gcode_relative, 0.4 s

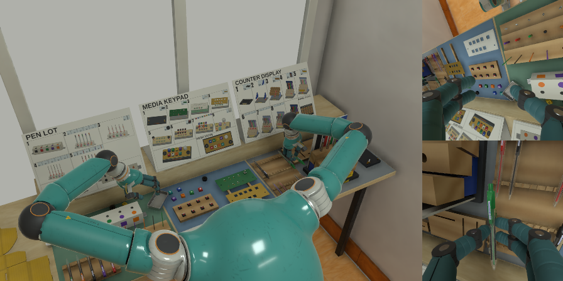R 471 -531 106, 8 -29 -95, -15 94 -30, 6, tips 0 -12 145, 12 11 146, -12 11 146. L 421 160 235, 1 -50 -86, 34 82 -47, 50, tips 0 34 145, 12 -33 147, -12 -32 146. Base. Camera -542 394 1259, 69 -35 -63, -45 -89 0

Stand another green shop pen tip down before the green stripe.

T1 G91 G1 X-66.3 Y-41.7 Z73.1 A-14.5 B0.8 C25.6 S0.0
T2 G91 G1 X0.0 Y0.0 Z0.0 A0.0 B0.0 C0.0 S49.8
